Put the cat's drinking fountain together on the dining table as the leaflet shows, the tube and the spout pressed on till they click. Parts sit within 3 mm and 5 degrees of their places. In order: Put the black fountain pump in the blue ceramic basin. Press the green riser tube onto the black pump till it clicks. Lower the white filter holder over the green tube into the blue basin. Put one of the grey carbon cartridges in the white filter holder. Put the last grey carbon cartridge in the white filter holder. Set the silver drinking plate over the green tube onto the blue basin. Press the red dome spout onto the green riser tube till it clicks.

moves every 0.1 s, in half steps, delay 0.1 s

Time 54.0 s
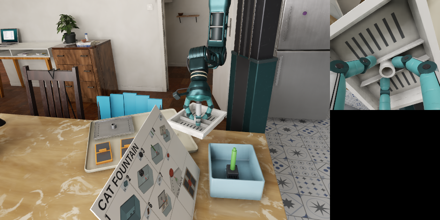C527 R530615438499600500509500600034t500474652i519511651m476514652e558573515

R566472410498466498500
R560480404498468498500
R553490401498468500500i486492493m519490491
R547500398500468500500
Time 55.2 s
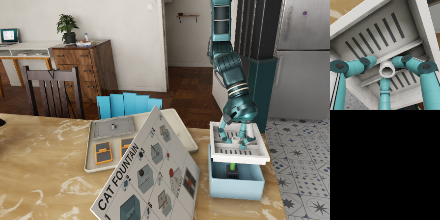C527 R553613397500600500461500592034t500474652i519511651m476514652e555562478

R500504500i486493494
R498508500500500498500
R498508500498498496500
R498508500
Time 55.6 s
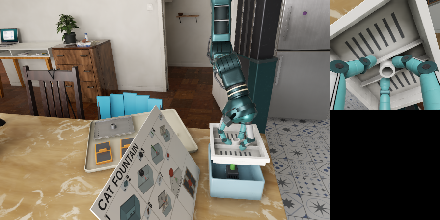C527 R553614397501600500461501592034t500474652i519511651m476514652e555563479

R498510502
R500510502i486493493m519490491
R500508500t500514494i486493493m519490491
R500508500i486493493m519490491
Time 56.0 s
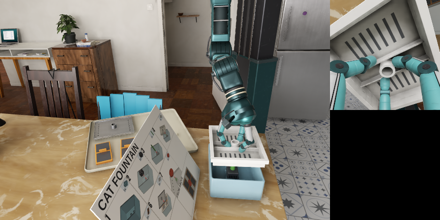C527 R553616397502600499461502592034t500474652i519511651m476514652e555563479

R500508500i486493493m519490491
R500510502i486493493m519490491
R500510502i486493493m519490491
R500510500i486493494m519490491
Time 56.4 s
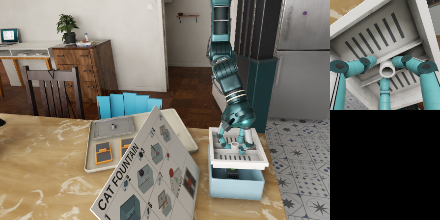C527 R553618397502600499461502592034t500474652i519511651m476514652e555563479

R500508500i486494494m519490491
R500508500i486494494m519490491
R500510500i486494493m519490491
R500510500498500498500i486494493m519490491
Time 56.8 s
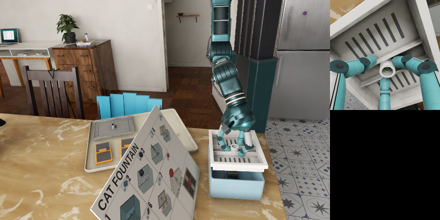C527 R553621397502600499461502592034t500474652i519511651m476514652e555563479

R500508500i486494494m519490491
R500508502498500498500i486494494m519490491
R500508500498500498500i486494494m519490491
R500510500498500498500i486494494m519490491
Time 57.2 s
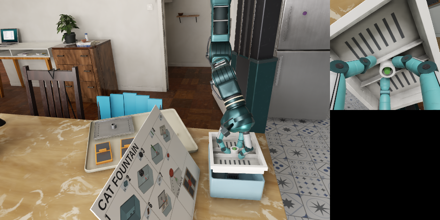C527 R553623397503600498461503592034t500474652i519511651m476514652e555563480

R500510500i486494494m519490491
R502508500498500498500i486494494m519490491
R502508500496500498500i486494494m519490491
R500510500i486494494m519490491
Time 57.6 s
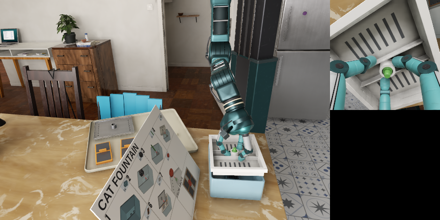C527 R553625397505600497461505592034t500474652i520511651m476514652e554563480

R500510500i486494494m519490491
R500508500i485494494m519490491
Ri485494494m519490491
R500502502i485494494m519490491
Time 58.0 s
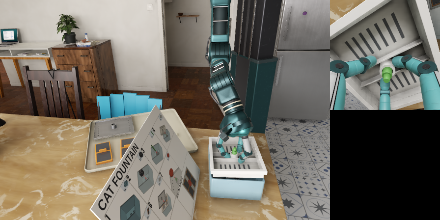C527 R553627397505600496461506592034t500474652i519511652m476514652e554563480

R498500504i485494493m519490491
R495500506i485494493m519490491
Ri485494493m519490491
R498500504i485494493m519490491
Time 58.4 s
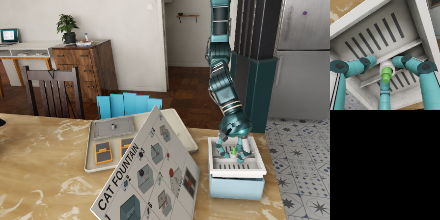C527 R553627398505600496461506592034t500474652i519511652m476514652e554564481

R498502502502500502500i485495493m519490491
R500504500504500504500i486495494m519490491
R500506500506500505500i486495494m519490491
R500506500i486495494m519490491
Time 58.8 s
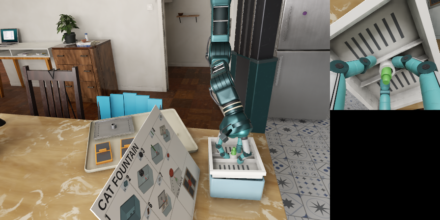C527 R553628398503600497461504592034t500474652i519511652m476514652e554563480

R502508498502500502500i486495494m519490491
R502510498502500502500i486495494m519490491
R502508498i486495494m519490491
R500508500i486495494m519490491
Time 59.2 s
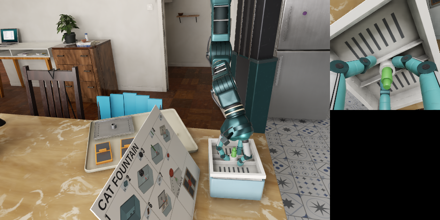C527 R553630397502600499461501592034t500474652i519511652m476514652e555562479

R500510500i486495494m519490491
R500510500i486495494m519490491
R500506500i486495494m519490491
R500502500i486495494m519490491
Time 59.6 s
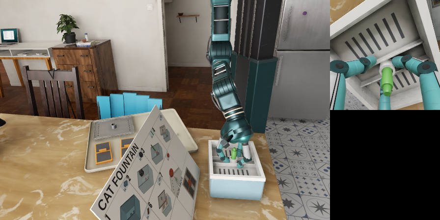C527 R553632397502600499461501592034t500474652i519511652m476514652e555562478

Ri486495494m519490491
Ri486495494m519490491
R500502500t500513494i487496494m517491492
Rt500506498i494498498m508496497
Rt500499500i500500501m500500501
Rt500499500i501500500m499500500
Rt500498500i501501500m499501500
Rt500498500i502501500m498501500
Rt500496500i503502500m497502500
Rt500495500i509505500m495503500
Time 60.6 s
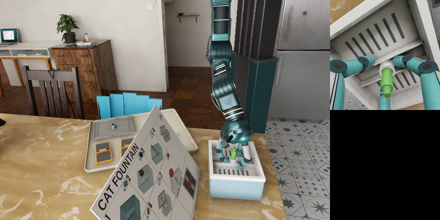C527 R553633397502600499461502592038t500471652i521512652m474515652e555562478

Ri510506500m494503500
R500500500i510506500m495503500
Ri508505501m496502501
Rm498501500
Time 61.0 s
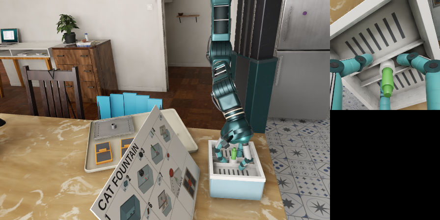C527 R553633397502600499461501592052t500467652i529517651m469518652e555562478

Rm501499500
R500498500i502501501m502499500
Ri501500501m503498500
R500498500i498499500
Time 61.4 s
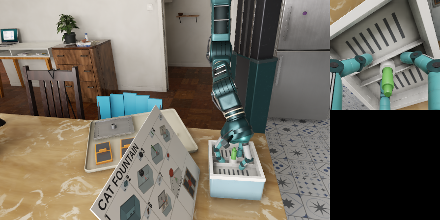C527 R553632397502600499461501592056t500467652i534520652m469518652e555562478

Ri496498500
Ri496498500
hold
hold
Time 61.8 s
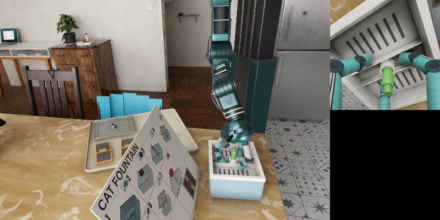C527 R553632397502600499461501592052t500467652i531518653m470517652e555562478

R500482500
R498458500
R498440500
R500436502
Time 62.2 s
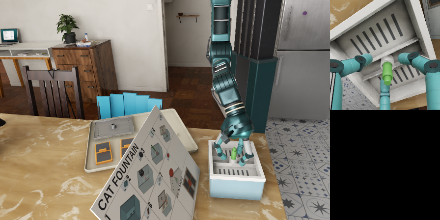C527 R553626397502600499461502592051t500467652i530517653m471517652e555563479

R485438508496508500500
R464440518492518501500i499499500
R444452532488526501500t500501500i497499499m502499500
R433466543484530502500t500505499i492495498m507496498
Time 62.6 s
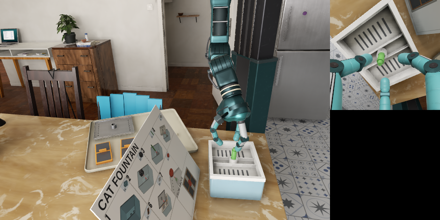C527 R548613399501600494469506595051t500467652i529517653m471517652e554565483

R428480553482532502500t500502500i498499500m502499500
R427486559482532502500t500504499i494497498m505497498
R429496567483534504500t500499501i503501501m498501501
R428506573485532505500
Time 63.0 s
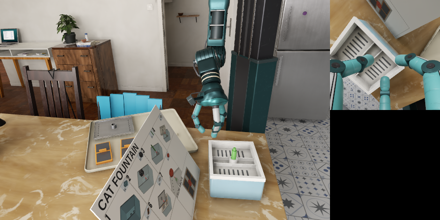C527 R533609411497598481491519598041t500470651i524514651m475514651e553570498

R428518577487532507500
R428526577489532507500
R424532570491534507500
R419534562493534507500
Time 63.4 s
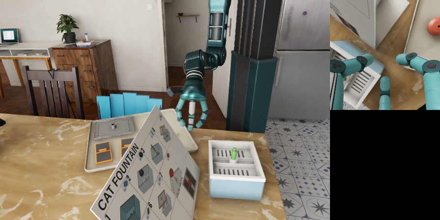C527 R517613426488596473514528595046t500469652i527516652m473516652e557573514

R410536549495534508500
R404534532497534506500
R400532518497534506500
R395528507497530506500
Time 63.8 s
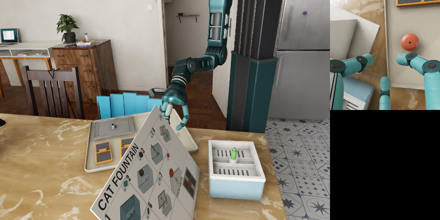C527 R498620436478594474536533588046t500469652i527516652m473516652e559574518

R393524501498524504500
R394522497498520504500
R394522497496514502500
R393522501496510502500
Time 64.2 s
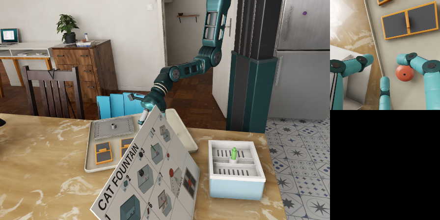C527 R475625436472593476549535580046t500469652i527516652m473516652e550572510

R393520507496508502500
R392518513496508502500
R396512517498510502500
R397506521500514500500
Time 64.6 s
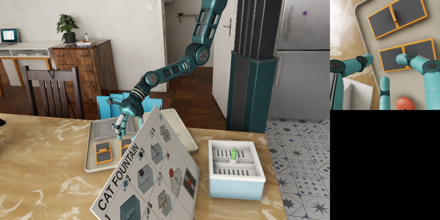C527 R452630438470592475554538575046t500469652i527516652m473516652e534567502

R412500519502514498500
R430494511502514498500
R459494506502510500500
hold
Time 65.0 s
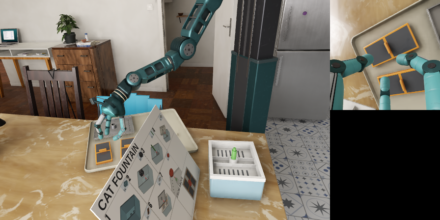C527 R435629441469593479562536570046t500469652i527516652m473516652e518558496

R500500500
hold
hold
hold
R500500500e502508502
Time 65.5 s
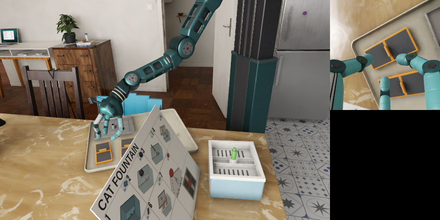C527 R434629442468593480562536569046t500469652i527516652m473516652e517557496

Re506516503
Re508524505
R500498500e508528505
Re508534505
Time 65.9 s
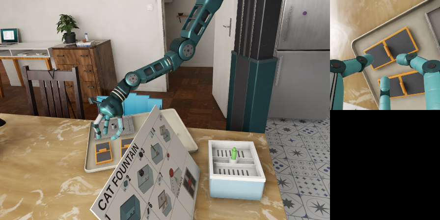C527 R434629442468593480562536569046t500469652i527516652m473516652e518560496

Re510538505
Re508542505
Re508544505
R500498500e506546503
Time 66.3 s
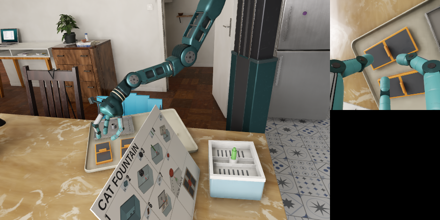C527 R434629442468593480562536569046t500469652i527516652m473516652e520568497

Re504546502
Re502544502
Re500542500
Re500542500
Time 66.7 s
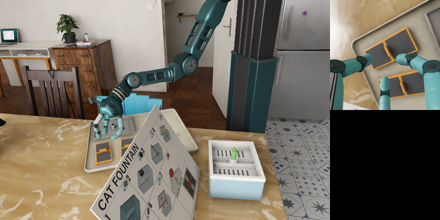C527 R434629442468593480562536569046t500469652i527516652m473516652e521577498

Re498540500
Re496538498
Re496538498
Re494538497
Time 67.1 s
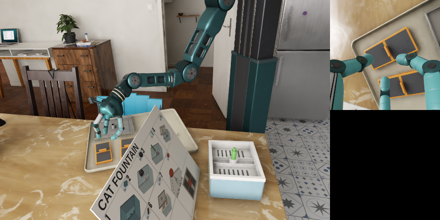C527 R434629442468593480562536569046t500469652i527516652m473516652e521586498

Re494538497
Re492536495
R500502500e492534495
Re494526497
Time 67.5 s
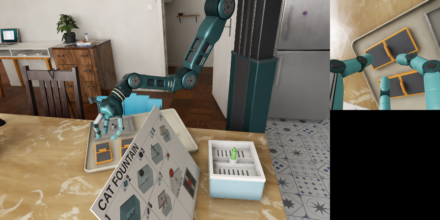C527 R434629442468593480562536569046t500469652i527516652m473516652e520594497

Re494518497
hold
Re496508498
hold
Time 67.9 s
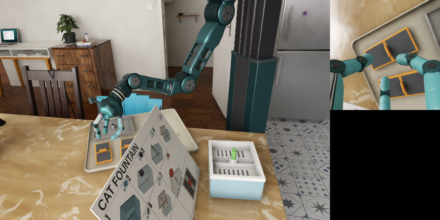C527 R434629442468593480562536569046t500469652i527516652m473516652e519598497

hold
hold
hold
R494510497507500491500t500503500i497498500m502499500
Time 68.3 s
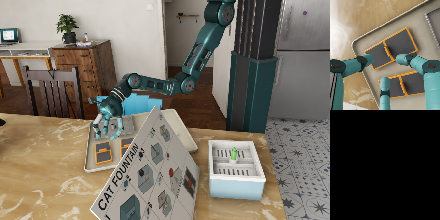C527 R434629441468593480562536569046t500469652i527516652m473516652e519599497

R489520493512500483500t500505500i496498500m504498500
R483524490514500477500t500505500i496498500
R481528490515500475500t500505500i496498500m504498500
R481528490517500474500t500505500i496498500m504498500
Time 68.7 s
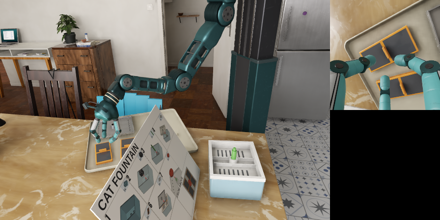C527 R432633440481597488566522572038t500473652i524514652m476514652e513594493

R483530490517500476500i496498500m504498500
R485532490512500481500t500502499i497498499m503498499
R491540493507500487500t500507497i491495496m509495496
R496538498505500492500t500502499i498499499m502499499
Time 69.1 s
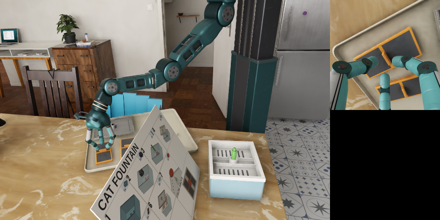C527 R429640438497600498568504573029t500478652i520511652m480511652e501579486

R502532500t500506498i493496497m507496497
R502520500t500508497i489494495m510494495
Rt500496502i504502502m497502502
hold
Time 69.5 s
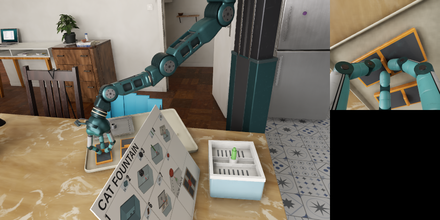C527 R429646438499600500568501573010t500486649i511507648m489507648e497572484

Rt500496503i507504504
Rt500502501m496502502
hold
Rt500505500
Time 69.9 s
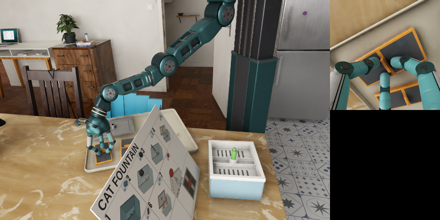C527 R429645438499600499568501573023t500481652i518510652m482511652e497572484

Rt500505500
hold
Rt500505500
Rt500505500
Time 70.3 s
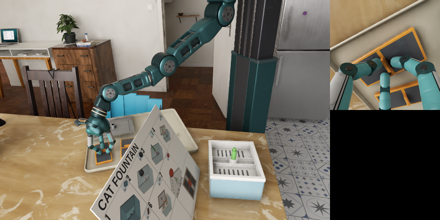C527 R429645438499600499568501573021t500486653i518510652m482511652e497572483

Rt500505500
Rt500506500
Rt500506500
Rt500503499i497498499m503498499
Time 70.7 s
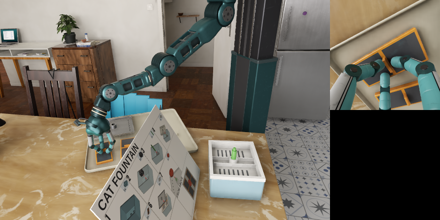C527 R429645438498600499568502573017t500492653i518511653m481511652e497572483

Rt500507495i488493495m511494495
Rt500512492i481489490m518489491
Rt500513492i481489490m518490490
Rt500510495i486492493m509495496
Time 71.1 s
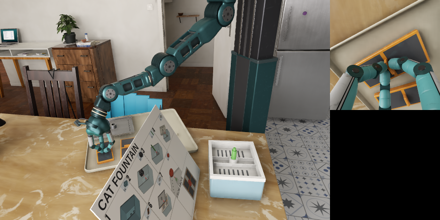C527 R429646438499600500568501573003t500496650i513508651m491505648e497572484

Rt500505498i492496497m501499500
Rt500504498i494497497m499500501
hold
R500498500t500506496i491495495m503498498
R502476500500498500500t500504498i494496497m501499499
R511452495500496500500
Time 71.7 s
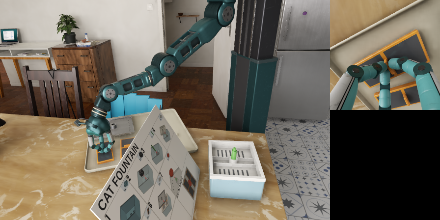C527 R429646438499600500568501573004t500496651i514508651m490506649e497572484

R542448484500488498500
R579460474502478496500t500506497i492495496m503498499
R603472475502472496500t500508496i490494495m505497498
R611478481502472498500t500509495i488493494m507496497
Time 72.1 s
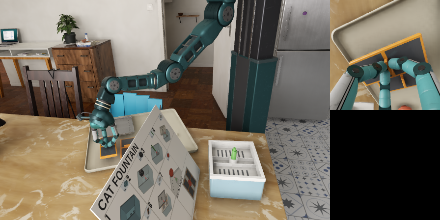C527 R438636436500600500561500579004t500495651i514508651m490506649e504582485

R611478492500476498500t500510494i487492492m508495495
R611474500500478498500t500512493i485491491m509495494
R610470508500480500500t500512492i484491490m510494493
R611470512498480500500t500513492
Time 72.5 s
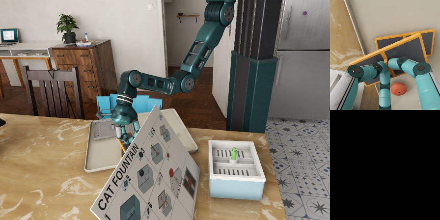C527 R461631433500600500546500589002t500496651i513508651m492505648e518595487

R611470516498482500500
R611470518498482500500
R609472513500482500500
R610474510500482498500
